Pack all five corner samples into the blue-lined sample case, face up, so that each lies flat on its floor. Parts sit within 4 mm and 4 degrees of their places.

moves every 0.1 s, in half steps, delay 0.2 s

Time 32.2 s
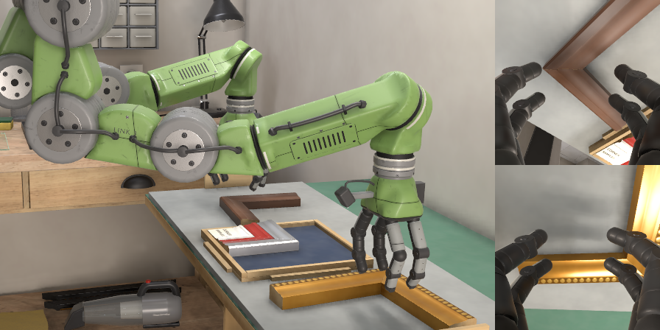C513 R554604532499600500461500592061t518462646i518538646m482538647r482462646e478557533 L498605672500600499587500451075t518546647i518455647m482455647r482545647e429552638

hold
hold
R506498503500474500500 L497530500
R514498508501446499500 L496558502500498500500t500497500i500503500m500503500r500497500
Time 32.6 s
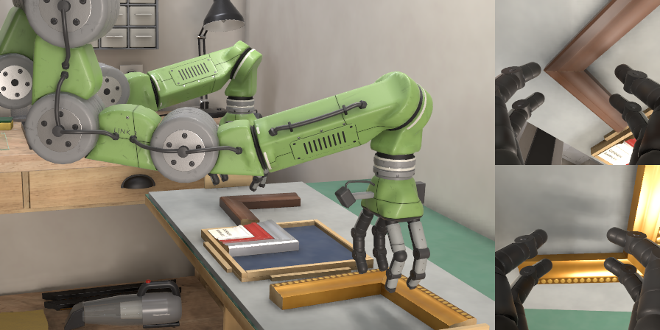C513 R554604532499600500461500592061t518462646i518538646m482538647r482462646e478557533 L498605672500600500587500450075t518546647i518454646m482454647r482546647e429552638

R521498509501422499500 L497560500
R526498511500408500500 L497542500t500492499i500511499m500511499r500489499
R527498512500402500500 L499520499t500496500i500504500m500504500r500496500
R527498512500400497500 L497506500t500495500i500505500m500505500r500495500
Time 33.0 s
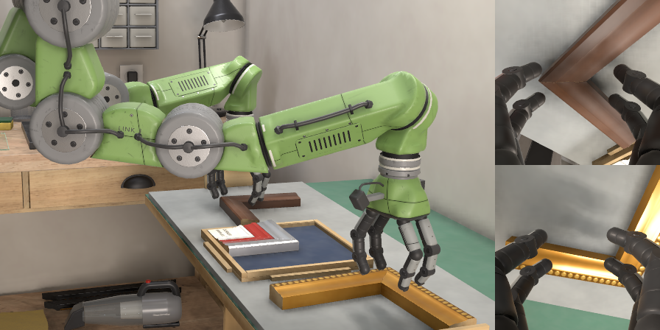C513 R557604533500600500432500574061t518462646i518538646m482538647r482462646e481555534 L498614672499600500587500451072t518544647i518456646m482456647r482544647e429557638

R527498512500400497500 Lt500495500i500505500m500500501r500495500
R524498512500402500500 Lt500495500i500505500
R523496511500414500500 Li500506500m500506500r500494500
R517498508501434499500 Lt500490498i500516497m500519496r500485497
